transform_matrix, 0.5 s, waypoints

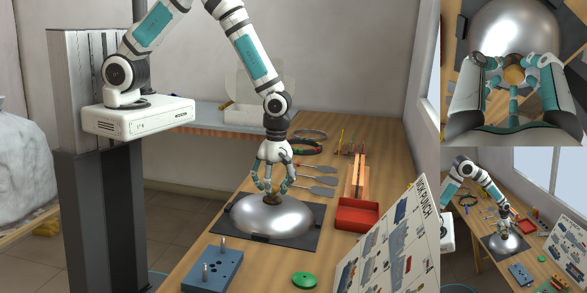R 519 140 99, 0 0 -100, -99 14 0, 51, tips 0 -34 146, 31 -10 146, 20 27 146, -20 27 146, -32 -11 146. Base. Camera 1032 -853 578, -55 78 -31, 81 58 1
matrix: -0.141 -0.990 0.002 0.519 -0.990 0.141 0.002 0.140 -0.002 -0.002 -1.000 0.099; gripper: 0.051; thumb: 0.000 -0.034 0.146; index: 0.031 -0.010 0.146; middle: 0.020 0.027 0.146; ring: -0.020 0.027 0.146; little: -0.032 -0.011 0.146
base: 0.000 0.000 0.000

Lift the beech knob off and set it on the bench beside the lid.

matrix: -0.922 -0.386 0.001 0.519 -0.386 0.922 -0.002 0.139 0.000 -0.002 -1.000 0.099; gripper: 0.057; thumb: 0.000 -0.037 0.146; index: 0.035 -0.011 0.146; middle: 0.022 0.029 0.147; ring: -0.022 0.030 0.147; little: -0.034 -0.011 0.146
